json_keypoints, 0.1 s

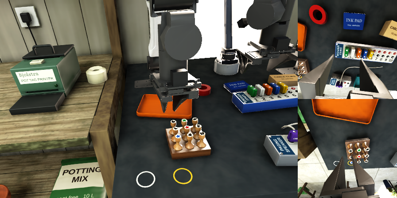R 398 -302 98, 14 -2 -99, -12 99 -4, 23. L 268 -28 121, -2 2 -100, 1 100 2, 75. Camera 808 -351 369, -86 1 -51, 5 100 -7
{"right": {"points": [380.8, -299.5, 216.8, 400.4, -323.1, 98.8, 395.1, -280.7, 97.2]}, "left": {"points": [270.2, -30.7, 240.9, 268.8, 19.3, 122.0, 267.5, -75.7, 120.0]}}

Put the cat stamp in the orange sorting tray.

{"right": {"points": [381.3, -299.4, 215.5, 400.4, -322.9, 97.4, 395.3, -280.5, 95.9]}, "left": {"points": [270.2, -30.8, 240.9, 268.8, 19.2, 122.0, 267.4, -75.8, 120.0]}}
